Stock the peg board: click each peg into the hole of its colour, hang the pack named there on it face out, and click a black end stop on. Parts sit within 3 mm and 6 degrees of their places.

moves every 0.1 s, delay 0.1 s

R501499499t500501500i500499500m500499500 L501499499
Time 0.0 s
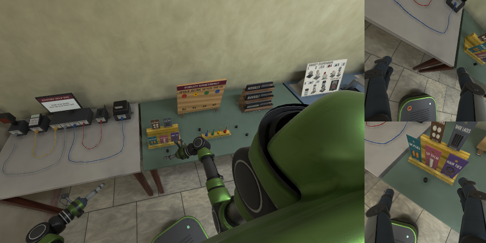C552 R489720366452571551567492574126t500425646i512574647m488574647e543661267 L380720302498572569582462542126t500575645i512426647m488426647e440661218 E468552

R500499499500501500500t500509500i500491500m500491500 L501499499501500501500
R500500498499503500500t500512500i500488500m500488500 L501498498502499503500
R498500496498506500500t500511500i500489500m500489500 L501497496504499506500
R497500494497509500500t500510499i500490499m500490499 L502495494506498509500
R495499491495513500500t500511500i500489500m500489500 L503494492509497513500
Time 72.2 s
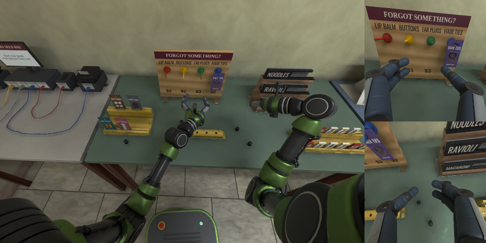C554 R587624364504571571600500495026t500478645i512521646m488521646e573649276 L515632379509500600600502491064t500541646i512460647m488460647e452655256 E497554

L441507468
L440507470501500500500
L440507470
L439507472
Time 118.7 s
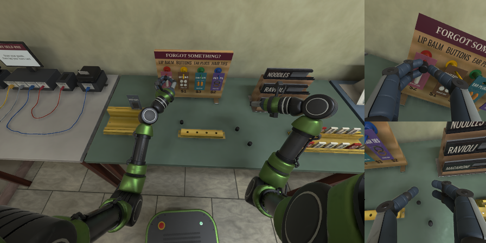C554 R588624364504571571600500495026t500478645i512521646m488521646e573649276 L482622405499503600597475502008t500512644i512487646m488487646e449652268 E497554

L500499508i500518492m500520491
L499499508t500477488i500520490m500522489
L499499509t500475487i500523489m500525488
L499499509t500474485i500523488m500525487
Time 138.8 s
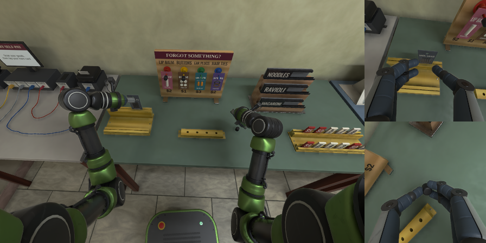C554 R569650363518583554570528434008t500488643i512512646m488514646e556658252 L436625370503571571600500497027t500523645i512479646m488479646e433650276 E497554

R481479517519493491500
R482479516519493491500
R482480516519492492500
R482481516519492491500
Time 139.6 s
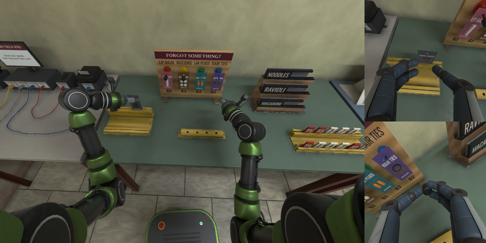C554 R556635376519546587586535462008t500488643i512512646m488514646e555658247 L436625370503571571600500497027t500523645i512479646m488479646e433650276 E497554

R483482516520493491500
R484482516519493491500
R484483516519493492500
R486484515518493492500
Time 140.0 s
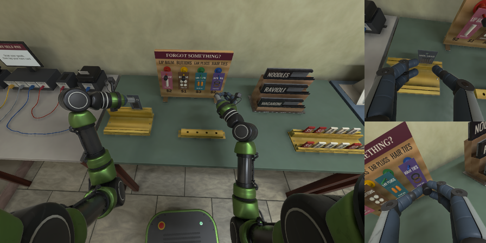C554 R550629383515523596592532478008t500488643i512512646m488514646e555658247 L436625370503571571600500497027t500523645i512479646m488479646e433650276 E497554

R489488513515495493500
R492490510511496495500
R495494507507498497500
R498496504
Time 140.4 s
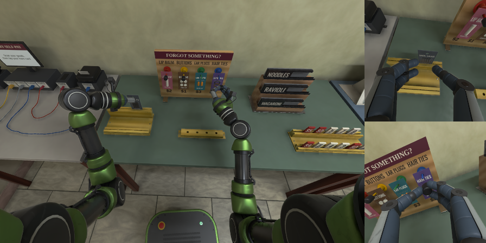C554 R545624388509504599596527490008t500488643i512512646m488514646e555658250 L436625370503571571600500497027t500523645i512479646m488479646e433650276 E497554

Ri500477488m500475487
hold
hold
hold
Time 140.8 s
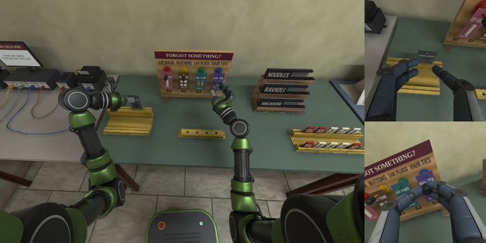C554 R545623389509501600596526491008t500488643i512512646m488513646e555658251 L436625370503571571600500497027t500523645i512479646m488479646e433650275 E497554

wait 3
R501499499
hold
hold
R500499501
R500499503
R500499508499502500500
R500499513499503500500t500524488
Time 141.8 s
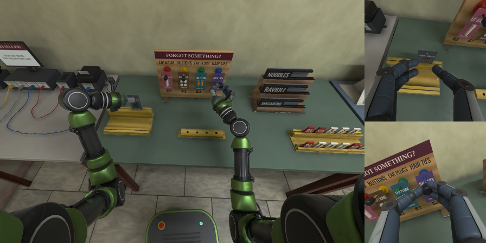C554 R545623390509501600596526491008t500488643i512512646m488513646e555658252 L436625370503571571600500497027t500523645i512479646m488479646e433650276 E497554

R500499516499504500500
R500499517
R500499516500502500500
R500499514500502500500
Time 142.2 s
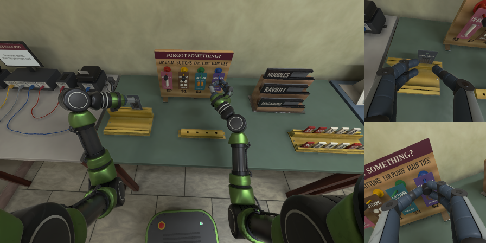C554 R545623396513502599596526487008t500488644i512512646m488513646e555657256 L436625370503571571600500497027t500523645i512479646m488479646e433650275 E497554

R500499511
R501499509
R501499506
hold
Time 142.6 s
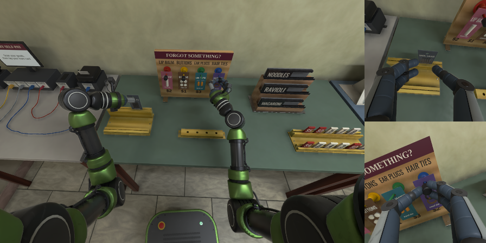C554 R545623400514502599596526486008t500488644i512511646m488513646e555657261 L436625370503571571600500497027t500523645i512479646m488479646e433650275 E497554

R500499501
hold
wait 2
R501499502
R501499504
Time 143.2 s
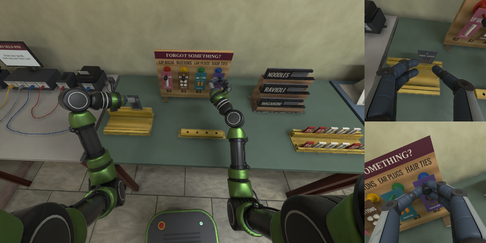C554 R545623401514502599595526486008t500488644i512511646m488513646e555656262 L436625370503571571600500497027t500523645i512479646m488479646e433650275 E497554

R501499506i500477488m500475486
R501499508
R501499509
R501500510
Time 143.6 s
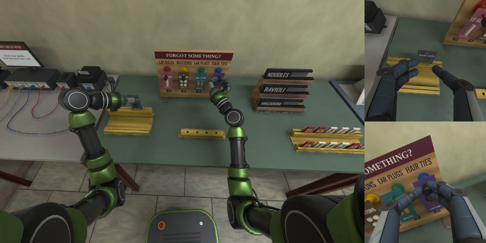C554 R545623402514502599595526486007t500488644i512511645m488513645e555656264 L436625370503571571600500497027t500523645i512479646m488479646e433650276 E497554

Rt500528484i500478489m500479490
hold
hold
hold
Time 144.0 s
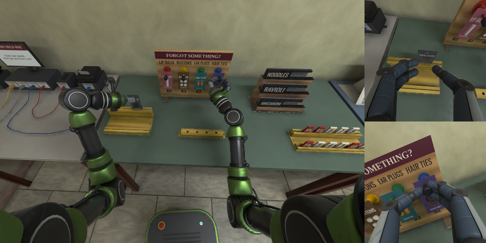C554 R542621403513502599596526487007t500489643i512512645m488514645e552654265 L432623369502571571600500497027t500523645i512479646m488479646e431648276 E497554

R502500505
R502500502
R501500500
R501500498t500520490i500482493m500483494
R501500497t500507497i500494498m500494498
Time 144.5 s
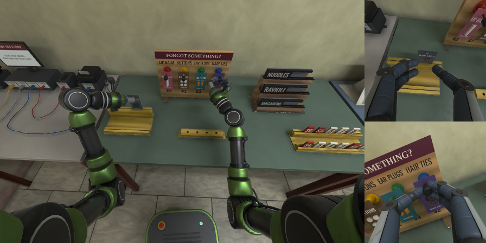C554 R545623402514502599595526486007t500489643i512512645m488514645e555656264 L436625370503571571600500497027t500523645i512479646m488479646e433650276 E497554

Rt500499500i500501500m500501500
R501499498t500498500i500502500m500502500
Rt500498500i500503500m500503500
Rt500497500i500503500m500503500
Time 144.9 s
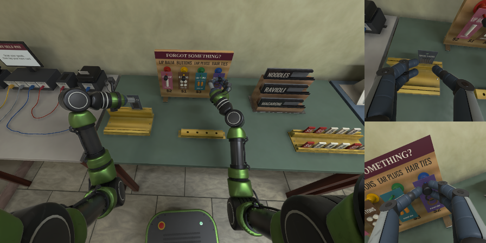C554 R545623401514502599595526486012t500486643i512515646m488517646e555656262 L436625370503571571600500497027t500523645i512479646m488479646e433650275 E497554

R500499498i500503500m500503500
R500499496
R500499492499500500500t500497501i500503500m500501500
R501500486497501501500t500496501i500504500
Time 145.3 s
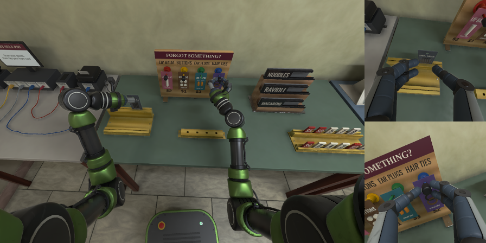C554 R545623400514502599595526486018t500484643i512517646m488520646e555656262 L436625370503571571600500497027t500523645i512479646m488479646e433650275 E497554

R502501481494501502500t500495502m500501501
R503503476489502504500
R505505474485503505500m500501501
R509507473482504507500t500498500m500501500
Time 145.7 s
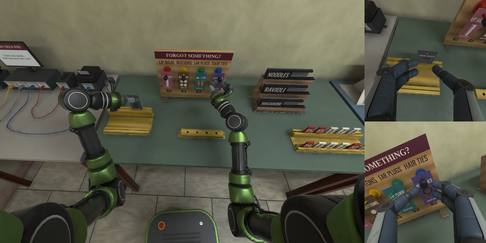C554 R546624394515511598595527482025t500479645i512521646m488521647e555657258 L436625370503571571600500497027t500523645i512479646m488479646e433650275 E497554

R511509474481505507500t500499500
R514511476480505508500
R515513477480505508500
R516514478479505508500
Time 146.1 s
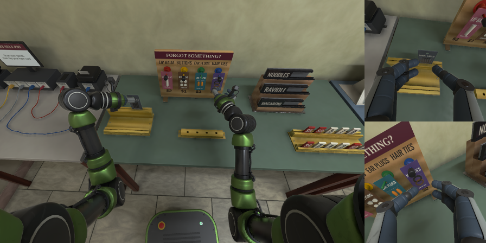C554 R550628385518534592591530471027t500478645i512521646m488521646e555657254 L436625370503571571600500497027t500523645i512479646m488479646e433650276 E497554

R516515479479505507500
R517515481479505507500
R517516482479505507500
R517516483479505508500
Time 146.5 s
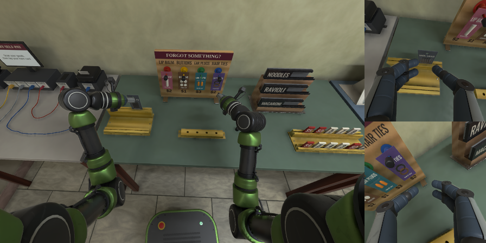C554 R555634378519557580586529459027t500478645i512521646m488521646e555657256 L436625370503571571600500497027t500523645i512479646m488479646e433650276 E497554

R517518483479505508500
R517518484479505508500
R517519485479505507500
R518519486479505507500
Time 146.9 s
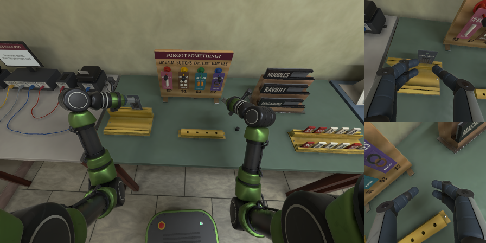C554 R561641372517577562581525447027t500478645i512521646m488521646e557656261 L436625370503571571600500497027t500523645i512479646m488479646e433650275 E497554

R517520486479505507500
R517521487479505508500
R516522488479505508500
R515523489479505508500
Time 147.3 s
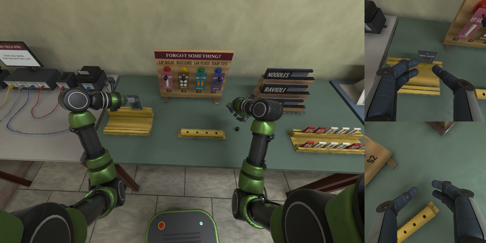C554 R567648368512591539576517437027t500478645i512521646m488521646e559655268 L436625370503571571600500497027t500523645i512479646m488479646e433650275 E497554

R514523490480505507500
R512524491480504507500
R511524492481504507500
R509523494484504506500
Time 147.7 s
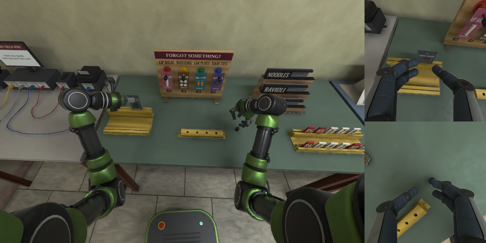C554 R571657364505599516571507430027t500478645i512521646m488521646e562653274 L436625370503571571600500497027t500523645i512479646m488479646e433650275 E497554

R506519496487503504500
R503514497492502503500
R501508498
hold
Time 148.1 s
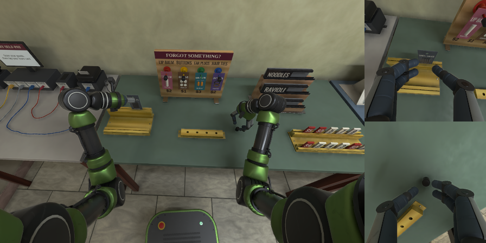C554 R573664362500600501568500427027t500478645i512521646m488521646e564652277 L436625370503571571600500497027t500523645i512479646m488479646e433650275 E497554

R500501499500500500500
hold
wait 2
R501503502
R502507504499500500500
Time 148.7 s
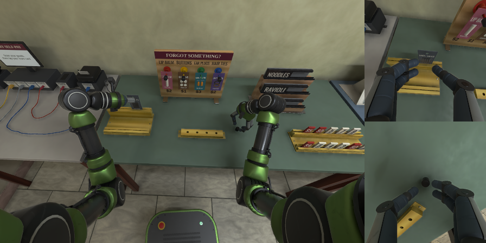C554 R573664362500600500568500427027t500478645i512521646m488521646e564652277 L436625370503571571600500497027t500523645i512479646m488479646e433650275 E497554

R502512504
R501513502t500504500i500497500m500496500
R500513500i500496500m500495500
R500510499t500504500
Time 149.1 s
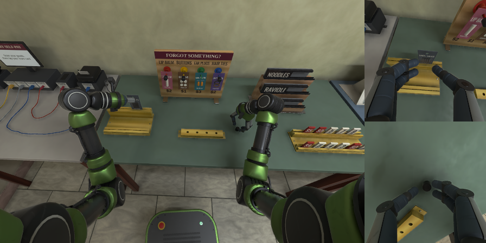C554 R574668364500600499568499427025t500478645i512521646m488521646e564651277 L436625370503571571600500497027t500523645i512479646m488479646e433650275 E497554

Rt500504500i500496500m500495500
Rt500504500i500496500m500495500
Rt500504500i500496500m500495500
Rt500505500i500496500m500495500
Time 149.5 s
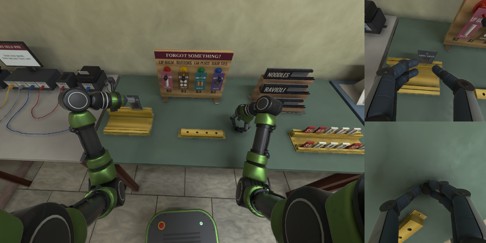C554 R574671364500600499568499427015t500484645i512516646m488515647e564652276 L436625370503571571600500497027t500523645i512479646m488479646e433650275 E497554

Rt500499500i500496500m500501500
Rt500505498i500497499m500495498
R500497499501500500500t500518492i500488495m500486494
R499494499502500500500t500524488i500484493m500481492
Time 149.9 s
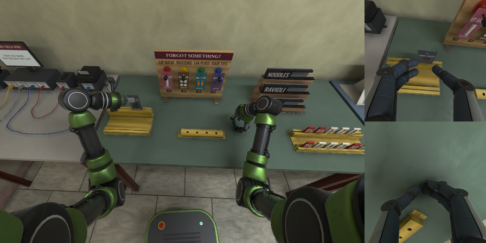C554 R574671364500600499568499427013t500484646i512514647m488514647e564652276 L436625370503571571600500497027t500523645i512479646m488479646e433650275 E497554

R497487499505499499500t500522489i500484493
R494480500508498497500t500520490m500481492
R490474500512497496500
R486470501516496494500i500483492
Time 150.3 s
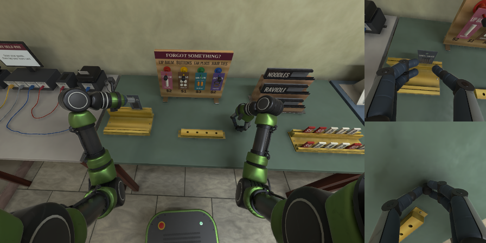C554 R573668364501600503568502427008t500488644i512513646m488513647e563652275 L436625370503571571600500497027t500523645i512479646m488479646e433650275 E497554

R482469501519495494500
R478470502520495493500
R476471503521495493500
R474473503521495493500
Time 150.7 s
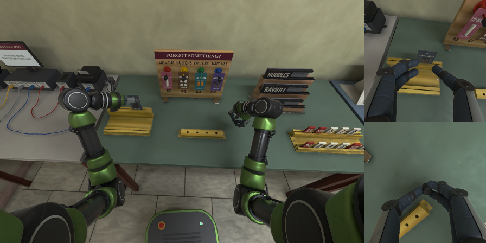C554 R568657365508597525573512433008t500488644i512513646m488513647e561654270 L436625370503571571600500497027t500523645i512479646m488479646e433650275 E497554

R473474504521494493500
R472476504521494493500
R471477505521494493500
R471478505521495493500
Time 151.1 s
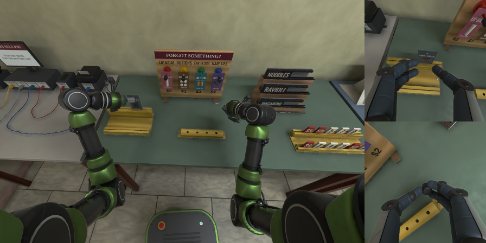C554 R559648367513586548578521442008t500488644i512513646m488513647e557656262 L436625370503571571600500497027t500523645i512479646m488479646e433650275 E497554

R471479506521495494500
R471479506521495494500
R470480507521494493500t500521490i500482492m500479491
R470480508521494493500t500520490i500483492m500480491
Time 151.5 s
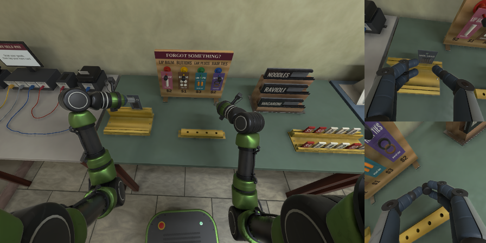C554 R549640370516571569584528453008t500488644i512513646m488513647e555657254 L436625370503571571600500497027t500523645i512479646m488479646e433650276 E497554

R470482510521494493500t500522489i500481491m500478490
R470483511521494493500t500520490i500482492m500480491
R471483513522494493500t500523488i500480491m500477489
R471483514522494493500t500526485i500478489m500475487
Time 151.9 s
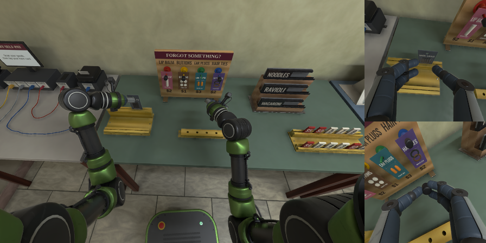C554 R538633374516550585589530466008t500488644i512513646m488513647e554658249 L436625370503571571600500497027t500523645i512479646m488479646e433650276 E497554

R473484517522495493500t500527484i500477488m500474486
R474485519521495493500
R477487522520494494500t500522489i500481491m500478490
R481489523519494494500t500518492i500484493m500481492
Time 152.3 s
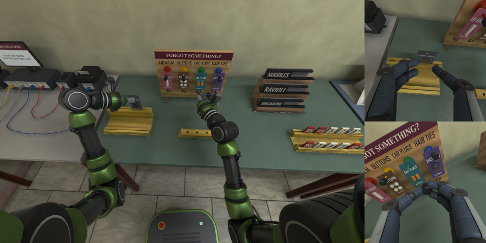C554 R528627380513525596593529479008t500488644i512512646m488513646e554658248 L436625370503571571600500497027t500523645i512479646m488479646e433650276 E497554

R487491522516496495500
R492493519513497496500m500481491
R495496512508498498500
R498498507
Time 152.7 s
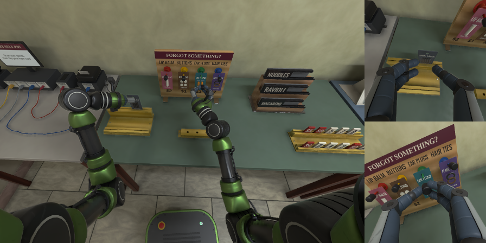C554 R523624387509507599596527489008t500487644i512512646m488513647e553658253 L436625370503571571600500497027t500523645i512479646m488479646e433650276 E497554

hold
hold
hold
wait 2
R500499501
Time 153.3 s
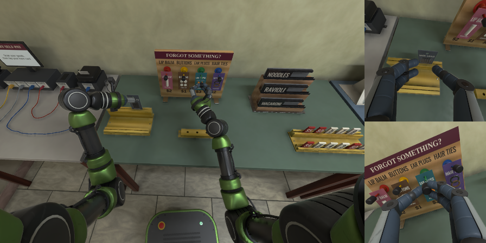C554 R522623390508502600596526492008t500487644i512512646m488513646e553657254 L436625370503571571600500497027t500523645i512479646m488479646e433650275 E497554

R501499504
R501499508500501499500
R501499512500502499500
R501499515500502500500
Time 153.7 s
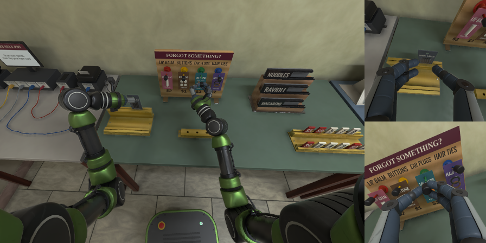C554 R522623392509502600596526491008t500487644i512512646m488513646e552657255 L436625370503571571600500497027t500523645i512479646m488479646e433650276 E497554

R501499517500502500500
R502499516
R502499514500501500500
R501499511
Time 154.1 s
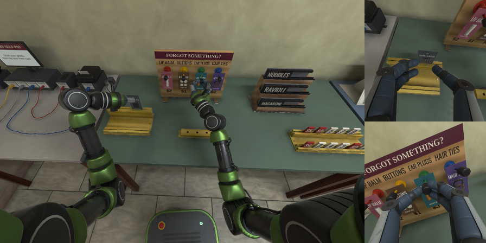C554 R523623398511502599596525489008t500487644i512512646m488513646e551656261 L436625370503571571600500497027t500523645i512479646m488479646e433650275 E497554

R501499508
R501499505
R501499503
hold
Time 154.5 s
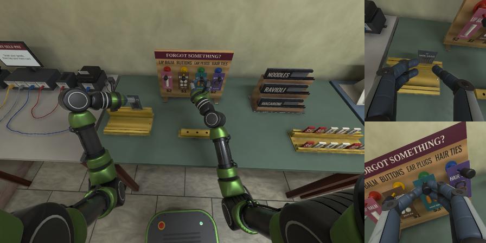C554 R523623401511502599596526489008t500487644i512512646m488513646e551656264 L436625370503571571600500497027t500523645i512479646m488479646e433650275 E497554

R500499500
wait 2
R500499502
R501499504
R501499506
